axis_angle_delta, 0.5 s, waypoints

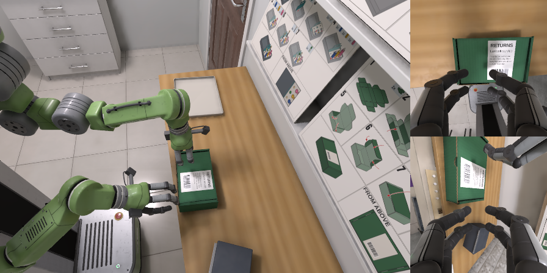R 463 -94 159, 79 6 -61, 61 4 79, 24, tips 18 -20 147, 18 20 146, -18 20 147, -18 -20 147. L 535 64 147, 11 -3 -99, -11 -99 1, 37, tips 19 26 147, 18 -27 147, -18 -26 147, -18 26 147. Base. Camera 489 -375 862, 14 57 -81, 98 -19 4

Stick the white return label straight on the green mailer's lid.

right position: 0.0 0.1 0.0; rotation: -0.41 -0.77 -0.50 0.1; gripper: 2.4; thumb: 0.0 0.0 0.0; index: 0.0 0.0 0.0; middle: 0.0 0.1 0.0; ring: 0.0 0.0 0.0
left position: 1.3 8.5 1.3; rotation: -0.05 -0.86 -0.51 9.5; gripper: 3.6; thumb: 0.0 0.0 0.0; index: 0.0 0.0 0.0; middle: 0.0 0.0 0.0; ring: 0.0 0.1 0.0
base: 0.0 0.0 0.0
